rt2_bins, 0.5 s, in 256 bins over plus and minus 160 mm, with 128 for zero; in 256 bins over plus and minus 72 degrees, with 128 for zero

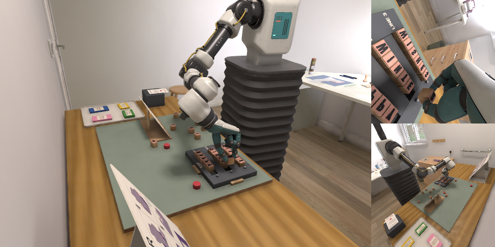R 453 -387 85, 44 13 -89, -28 96 0, 9, tips 16 30 124, 16 64 125, 6 45 62, -10 43 56, -22 41 51. Base. Camera 1062 -714 534, -86 25 -44, 27 96 2

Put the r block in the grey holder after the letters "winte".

0 126 128 129 128 128 128 255 128 128 128 128 128 128 128 128 128 128 128 128 128 128 128 127 128 128
